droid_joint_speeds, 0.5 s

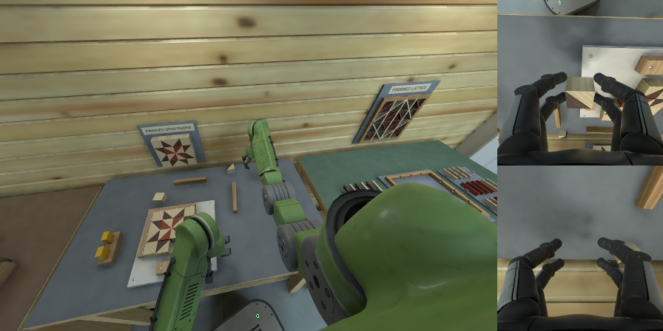R joints 19 33 28 49 139 122 46, 655 -399 94, 20 -5 -98, 30 95 1, 53, tips 18 -35 147, 18 35 146, -18 35 146, -18 -35 147. L joints -47 -40 80 84 113 149 53, 339 -43 121, 20 -7 -98, 35 94 0, 39, tips 18 28 147, 18 -28 146, -18 -28 147, -18 28 147. Torso joints 713. Base. Camera 103 -44 723, 62 -36 -70, -50 -86 0

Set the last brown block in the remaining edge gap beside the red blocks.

[0.00, 0.00, 0.00, 0.00, 0.00, 0.00, 0.00, 0.57, 0.000, 0.000, 0.000, 0.000, 0.000, 0.000, 0.000, 0.000, 0.000, 0.000, 0.000, 0.000, -0.01, 0.00, 0.00, 0.00, 0.00, 0.00, 0.00, 0.69, 0.000, 0.000, 0.000, 0.000, 0.000, 0.000, 0.000, 0.002, -0.002, 0.000, 0.000, -0.002, 0.000, 0.024, 0.031, -0.002]
